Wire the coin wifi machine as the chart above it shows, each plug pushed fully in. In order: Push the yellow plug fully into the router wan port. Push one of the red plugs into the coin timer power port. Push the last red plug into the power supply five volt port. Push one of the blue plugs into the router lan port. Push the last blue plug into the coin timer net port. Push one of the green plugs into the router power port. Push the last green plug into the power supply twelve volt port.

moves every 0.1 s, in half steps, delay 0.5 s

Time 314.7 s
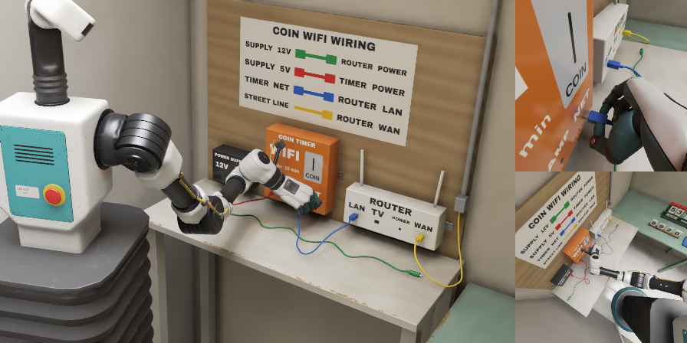C524 R544727687534584543583496444004t518533607i518559609m507545564r490543558l479541552e470693609

R501496512
R500494513
R501494516
R501494519
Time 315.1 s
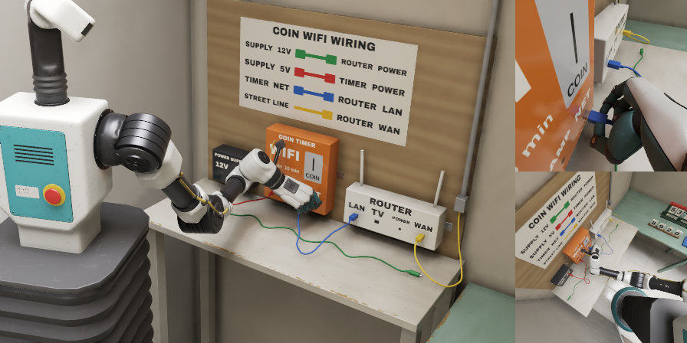C524 R544727688534584543583496444004t517533607i518560609m507545563r490543556l478542551e470692610

hold
hold
hold
hold
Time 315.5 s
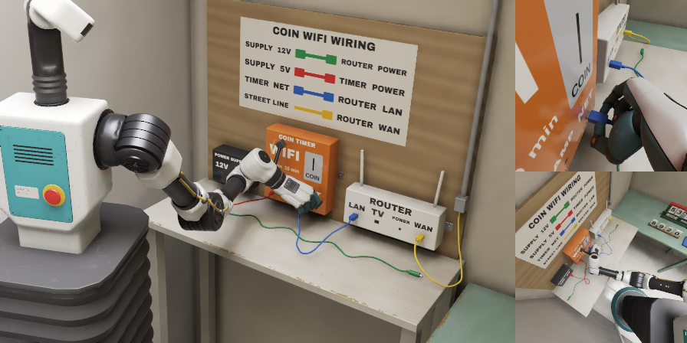C524 R544727689534584543583496444003t516534607i518560609m507545563r490543556l478542551e470691611

hold
hold
hold
R496496503
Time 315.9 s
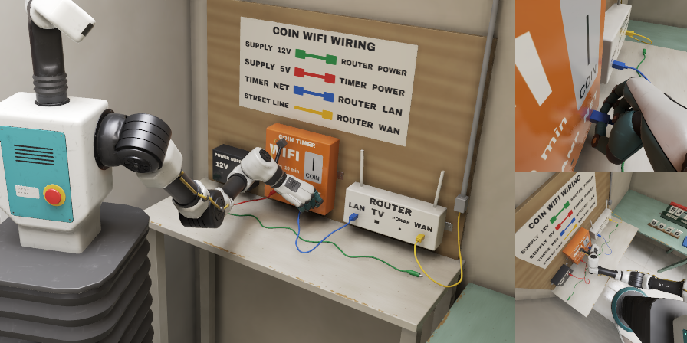C524 R545727690534584543583496444003t516534606i518561609m507545563r490543556l478542551e471690613

R497496501
R500496500t505525482i507470475
R501496498
R500496496
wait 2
Rt504520488i505476483
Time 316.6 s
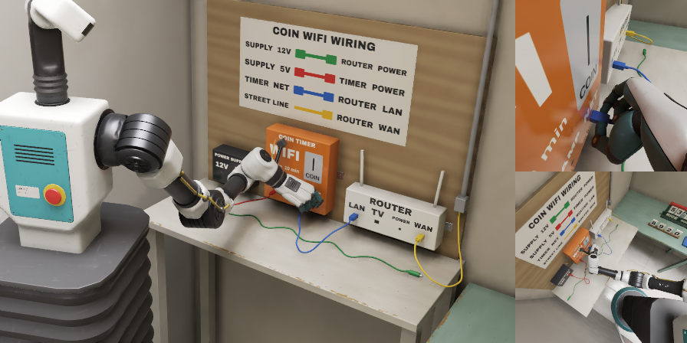C524 R545727690534584543583496444003t516535606i518561609m507545563r490543556l478542551e471690612

R501496498t501507496i501490495
Rt500499500i500501500
Rt500497500i500504500
R499492497t500495500i500506500
R496486495t500489500i499511499m500499505r500499502l501498502
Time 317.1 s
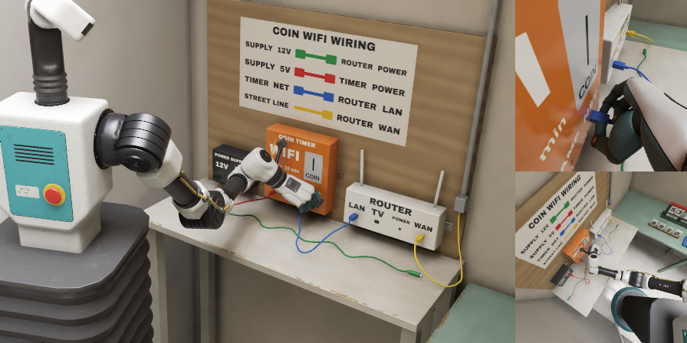C524 R545727690533584544583496444004t516534606i518560609m507545563r490543556l478542551e471690612

R491474491i499507499m500498507r500498506l500499502
R489464483t501496500m500499507r500499505l500498505
R485452456m500500506l500499504
R481442424r500500502
R482448398t500501500r500500502l500500502
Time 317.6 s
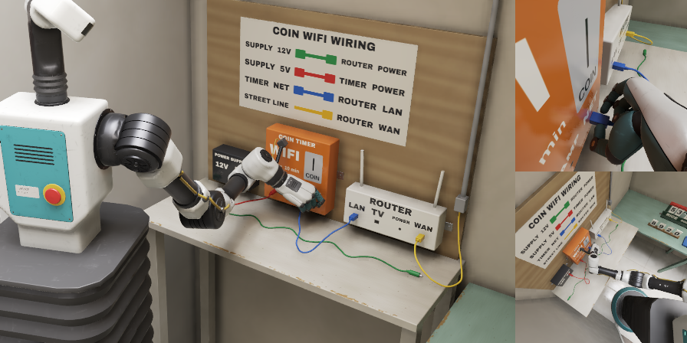C524 R546726690534584543583496444013t516527607i518567609m507544565r490542557l478541552e471691612

R487458384r500500502
R491472377r500500502l501500502
R492478374
R494486379r500499501
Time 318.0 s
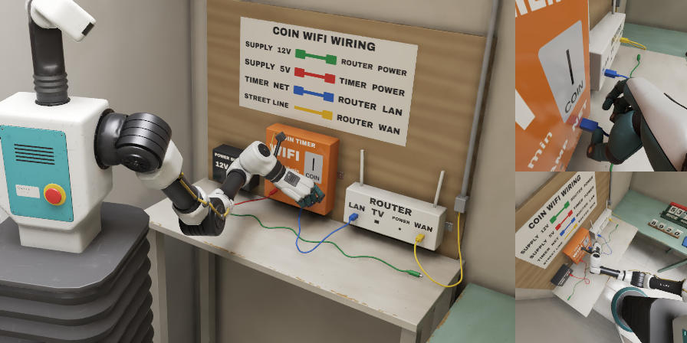C524 R543717682533584543583496444019t517523607i517571608m507543573r490541562l478539556e472696604

R495490386r500499501l500500501
R497494421r500499501
R496496464
hold
